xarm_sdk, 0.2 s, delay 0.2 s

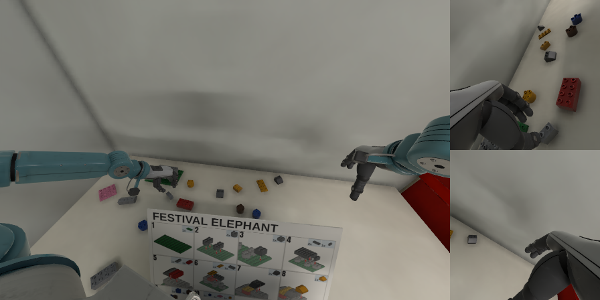R 526 -178 260, 0 0 -100, 100 0 0, 96, tips 15 -12 123, 21 106 124, 4 106 125. L 403 404 56, 0 1 -100, -90 43 1, 27, tips 15 -25 124, 24 -67 125, 6 -67 125. Base. Camera 148 34 587, 70 30 -65, 40 -92 0
right.set_servo_cartesian([526.0, -177.9, 259.6, -180.0, 0.0, 90.0])
right.set_gripper_position(850)
right.move_thumb(15.0, -12.0, 123.1)
right.move_index(21.2, 105.6, 124.2)
right.move_middle(4.0, 106.3, 125.3)
left.set_servo_cartesian([402.7, 404.5, 55.8, 179.7, 0.4, -115.6])
left.set_gripper_position(237)
left.move_thumb(15.2, -25.5, 124.0)
left.move_index(23.8, -67.3, 125.4)
left.move_middle(6.4, -67.2, 125.1)
base.move(0.0, 0.0, 0.0)

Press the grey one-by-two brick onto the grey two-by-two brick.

right.set_servo_cartesian([526.0, -177.8, 259.5, -180.0, 0.0, 90.0])
left.set_servo_cartesian([391.5, 401.2, 50.0, 179.8, 0.3, -108.7])
left.set_gripper_position(250)
left.move_thumb(15.2, -25.5, 124.9)
left.move_index(23.7, -67.5, 125.6)
left.move_middle(6.4, -68.2, 125.1)
base.move(-0.2, 0.0, 0.0)
